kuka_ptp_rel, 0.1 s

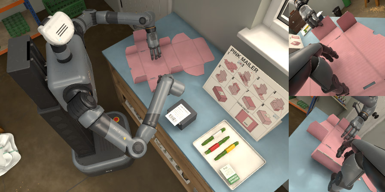R joints 35 45 -41 110 87 -65 -41, 496 -31 58, 0 15 -99, -4 99 15, 27, tips 18 16 108, 27 76 109, 6 44 75, -13 40 67. L joints 18 60 -20 108 93 -78 -58, 493 257 41, -1 3 -100, -5 100 3, 82, tips 17 2 124, 28 -96 125, 6 -98 125, -17 -96 121. Torso joints 566. Base. Camera 279 -788 1288, 6 51 -86, 97 -24 -7

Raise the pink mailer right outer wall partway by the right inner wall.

R: PTP_REL {A1 0.06, A2 -0.15, A3 -0.10, A4 -0.15, A5 -0.08, A6 0.03, A7 0.00}
R: GRIP(21.4)
R: SET_thumb({thumb_x -0.1, thumb_y 2.8, thumb_z -0.9})
R: SET_index({index_x -0.2, index_y -2.9, index_z 0.0})
L: PTP_REL {A1 -0.05, A2 -0.43, A3 -0.47, A4 -0.46, A5 -0.45, A6 0.33, A7 -0.35}
L: GRIP(77.3)
L: SET_thumb({thumb_x 0.0, thumb_y 5.7, thumb_z -1.0})
L: SET_index({index_x 0.0, index_y -1.9, index_z -2.0})
L: SET_middle({middle_x 0.0, middle_y -1.0, middle_z 0.1})
